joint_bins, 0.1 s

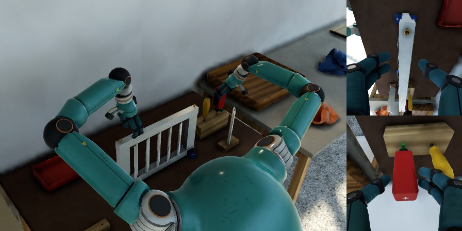R joints 80 100 -55 88 -80 62 96, 581 -502 962, 46 6 -89, -8 100 2, 49, tips 0 -34 146, 12 33 146, -12 33 147. L joints 134 57 -86 95 -62 82 71, 492 49 1047, 2 -18 -98, 100 8 0, 48, tips 0 33 146, 12 -32 146, -12 -32 146. Torso joints 408. Base. Camera -460 610 1935, 63 -50 -60, -59 -81 6

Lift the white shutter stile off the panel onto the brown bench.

131 133 132 133 131 136 128 99 128 128 128 128 128 128 128 128 128 128 128 128 128 128 128 128 97 128 128 128 128 128 128 128 128 128 128 128 128 128
